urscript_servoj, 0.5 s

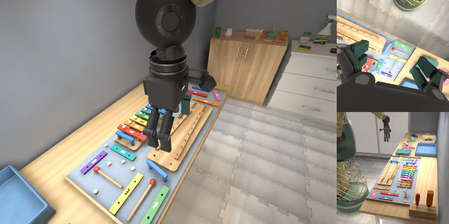R joints 157 5 23 114 -18 -47 32, 631 -57 314, 0 0 -100, 0 100 0, 112. Torso joints 592. Base. Camera 523 178 581, 33 -69 -64, -92 -40 -5
servoj([2.7333, 0.0811, 0.4056, 1.9857, -0.3141, -0.8284, 0.5634])
rq_move(0)
set_torso([0.592])
set_base([0.000, 0.000, 0.0000])

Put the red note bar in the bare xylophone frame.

servoj([2.7369, 0.0852, 0.4044, 1.9895, -0.3142, -0.8283, 0.5616])
set_base([0.076, -0.008, -0.2216])
